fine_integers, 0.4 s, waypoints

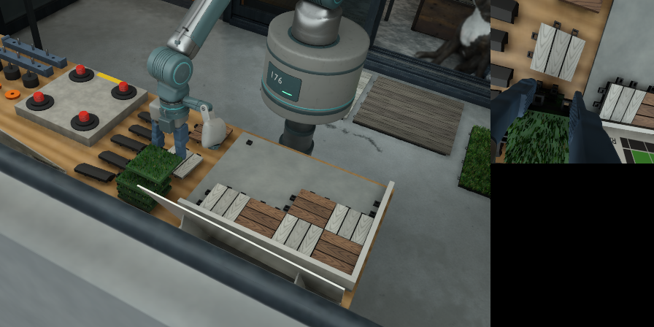R 691 112 111, -3 8 -100, -28 96 8, 55. Base. Camera 1240 804 919, -55 -48 -68, -71 70 8
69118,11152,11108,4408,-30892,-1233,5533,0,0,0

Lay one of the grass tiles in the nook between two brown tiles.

58240,20843,10327,4422,-30866,-1254,4585,-1,0,-2
